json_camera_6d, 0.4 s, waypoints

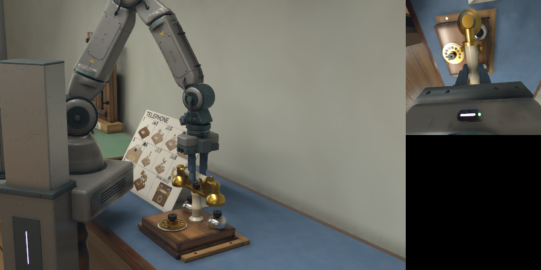R -15 115 1386, -2 97 22, 84 -11 54, 23. Base. Camera 606, 2 -97 -23
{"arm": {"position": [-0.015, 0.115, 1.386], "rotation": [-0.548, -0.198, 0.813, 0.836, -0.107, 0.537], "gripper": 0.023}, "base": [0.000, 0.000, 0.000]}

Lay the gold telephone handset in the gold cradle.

{"arm": {"position": [-0.016, 0.117, 1.387], "rotation": [-0.555, -0.197, 0.808, 0.832, -0.109, 0.544], "gripper": 0.040}, "base": [0.000, 0.000, 0.000]}
